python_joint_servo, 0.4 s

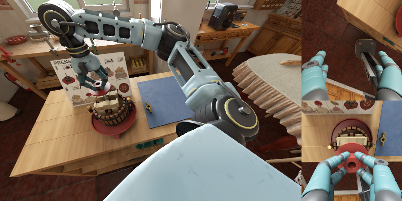R joints 103 31 -84 88 -79 104 -1, 486 -110 290, -2 -1 -100, -48 -88 1, 8, tips 19 -11 130, 19 13 130, -19 14 130, -19 -14 130. L joints 8 116 20 124 -52 97 -51, 328 308 344, 0 0 -100, 0 -100 0, 112, tips 19 66 131, 19 -66 131, -19 -66 131, -19 66 131. Torso joints 761. Base. Head -44 52. Camera 108 -51 584, 44 -43 -79, -69 -72 0
right.servo_j([1.793, 0.532, -1.457, 1.543, -1.372, 1.810, -0.024])
right.gripper.move(0.008)
right.move_thumb(0.019, -0.011, 0.130)
right.move_index(0.019, 0.013, 0.130)
right.move_middle(-0.019, 0.014, 0.130)
right.move_ring(-0.019, -0.014, 0.130)
left.servo_j([0.146, 2.024, 0.348, 2.159, -0.915, 1.695, -0.892])
left.gripper.move(0.112)
left.move_thumb(0.019, 0.066, 0.131)
left.move_index(0.019, -0.066, 0.131)
left.move_middle(-0.019, -0.066, 0.131)
left.move_ring(-0.019, 0.066, 0.131)
torso.move(0.761)
base.move(0.000, 0.000, 0.000)
head.move(-0.768, 0.908)

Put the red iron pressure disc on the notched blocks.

right.servo_j([1.782, 0.544, -1.463, 1.570, -1.387, 1.791, -0.015])
right.gripper.move(0.000)
right.move_thumb(0.017, 0.006, 0.122)
right.move_index(0.021, -0.018, 0.111)
right.move_middle(-0.017, -0.017, 0.112)
right.move_ring(-0.017, 0.018, 0.111)
left.servo_j([0.148, 2.023, 0.347, 2.161, -0.916, 1.696, -0.891])
